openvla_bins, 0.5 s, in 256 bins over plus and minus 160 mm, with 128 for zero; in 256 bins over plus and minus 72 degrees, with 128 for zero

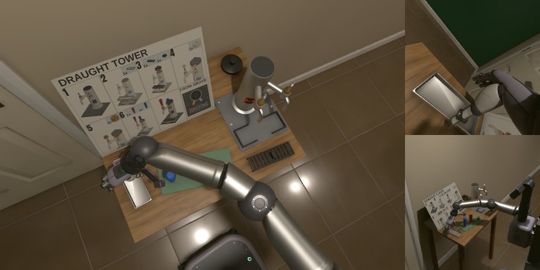R -233 141 785, -7 31 95, -90 40 -19, 81, tips 13 -10 103, 18 89 104, 3 90 105, -11 90 102. Base. Camera 1668, 7 -31 -95

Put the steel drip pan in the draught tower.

128 128 131 128 128 128 255 128 128 128 128 128 128 128 128 128 128 127 128 128 128 128
